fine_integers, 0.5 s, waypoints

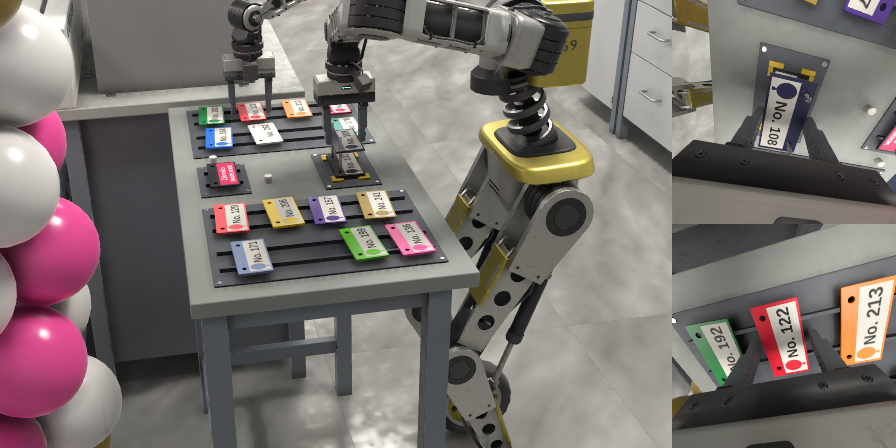R 477 -335 20, 0 0 -100, -100 1 0, 67. L 331 -3 68, 0 0 -100, 100 -1 0, 55. Base. Camera 678 1692 765, -17 -87 -46, -98 20 -1
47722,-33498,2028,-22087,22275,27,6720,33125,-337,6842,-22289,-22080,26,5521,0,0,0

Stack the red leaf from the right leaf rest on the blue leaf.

47724,-33495,2029,-22081,22275,32,4820,33106,-336,2342,-22295,-22096,27,4912,-2,2,2
